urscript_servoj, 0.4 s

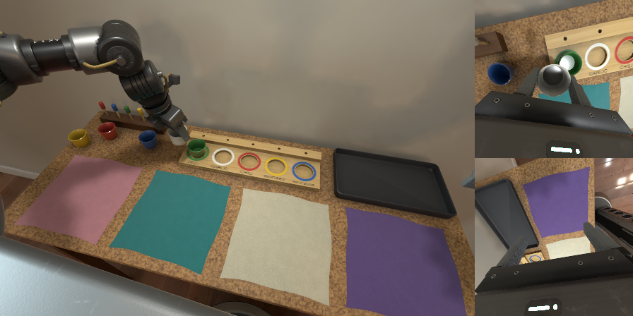R joints 134 50 -121 132 -75 23 -103, 400 -330 1093, 0 0 -100, -100 -1 0, 110. L joints 93 50 -97 107 -73 -8 124, 551 325 960, 24 -9 -97, -37 -93 0, 56. Torso joints 757. Base. Head 16 51. Camera 124 21 1447, 61 17 -78, 27 -96 0
servoj([2.3440, 0.8641, -2.1114, 2.3058, -1.3114, 0.4010, -1.7893]) # right
rq_move(0) # right
servoj([1.6315, 0.8793, -1.6856, 1.8618, -1.2797, -0.1347, 2.1606]) # left
rq_move(125) # left
set_torso([0.757])
set_base([0.000, 0.000, 0.0000])
set_head([0.2745, 0.8892])

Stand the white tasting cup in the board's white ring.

servoj([2.3326, 0.8644, -2.1144, 2.3092, -1.3055, 0.3873, -1.7855]) # right
servoj([1.6604, 0.6784, -1.7505, 1.8386, -1.2359, -0.1331, 2.2766]) # left
rq_move(134) # left
set_torso([0.761])
set_base([0.000, 0.000, -0.0004])
